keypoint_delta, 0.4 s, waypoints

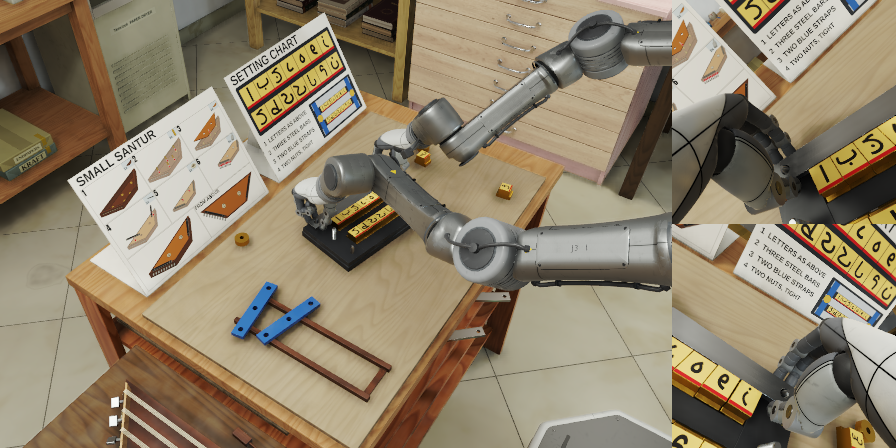R 123 971 1163, 0 100 0, -68 0 73, 22, tips 16 33 133, 25 71 135, 8 71 134, -11 46 60. L -44 971 1010, 0 100 0, 68 0 -73, 22, tips 16 -33 133, 26 -71 135, 7 -71 134, -11 -47 60. Base. Camera 1843, 0 70 72, 100 0 0

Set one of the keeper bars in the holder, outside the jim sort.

R500499499503499497496499503t500499500i500502500m499501500r500499501 L501499500503499497497500504t500501500i500499500m500498500r500500500 B500500500
